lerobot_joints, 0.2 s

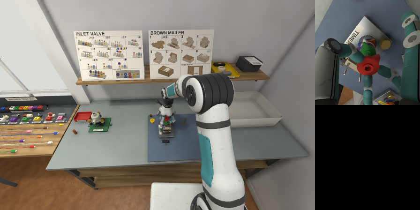R joints -14 35 99 0 45 112, 602 137 135, 2 1 -100, -14 -99 -1, 35, tips 0 -24 132, 90 -29 145, 16 22 132, -15 22 132, -89 -29 145. Torso joints 758. Base. Camera 24 189 857, 71 1 -71, 2 -100 0
{"j1.pos": -14.0, "j2.pos": 35.0, "j3.pos": 99.2, "j4.pos": 0.2, "j5.pos": 44.6, "j6.pos": 111.9, "grip.pos": 22, "thumb_x.pos": 0.0, "thumb_y.pos": -23.8, "thumb_z.pos": 132.3, "index_x.pos": 89.8, "index_y.pos": -28.7, "index_z.pos": 145.1, "middle_x.pos": 16.0, "middle_y.pos": 21.6, "middle_z.pos": 132.3, "ring_x.pos": -14.8, "ring_y.pos": 21.9, "ring_z.pos": 132.0, "little_x.pos": -89.0, "little_y.pos": -29.0, "little_z.pos": 145.0, "t1.pos": 757.9, "forward.pos": 0.0, "left.pos": 0.0, "turn_left.pos": 0.0}

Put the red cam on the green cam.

{"j1.pos": -14.0, "j2.pos": 35.4, "j3.pos": 99.2, "j4.pos": 0.2, "j5.pos": 44.2, "j6.pos": 111.8, "grip.pos": 13, "thumb_x.pos": 0.0, "thumb_y.pos": -19.5, "thumb_z.pos": 129.7, "index_x.pos": 89.5, "index_y.pos": -28.5, "index_z.pos": 145.3, "middle_x.pos": 12.0, "middle_y.pos": 18.6, "middle_z.pos": 130.3, "ring_x.pos": -13.0, "ring_y.pos": 18.7, "ring_z.pos": 130.2, "little_x.pos": -89.6, "little_y.pos": -29.2, "little_z.pos": 144.9, "t1.pos": 757.9, "forward.pos": -0.1, "left.pos": 0.0, "turn_left.pos": 0.0}
